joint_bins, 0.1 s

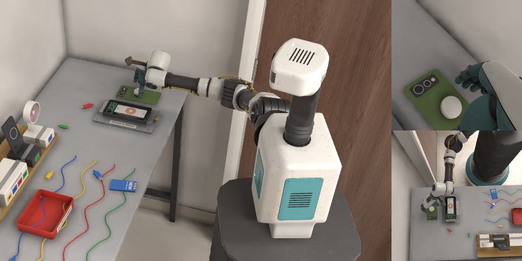R joints 9 62 66 31 -60 75, 394 -761 907, 23 3 -97, 13 -99 0, 83, tips 15 -2 125, 21 96 125, 4 97 126, -12 97 121, -27 95 107. Torso joints 357. Base. Camera 378 1009 2230, -9 -75 -65, -100 6 7

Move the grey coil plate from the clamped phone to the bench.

128 128 128 128 128 128 221 128 128 128 128 128 128 128 128 128 128 128 128 128 128 128 128 128 128 128
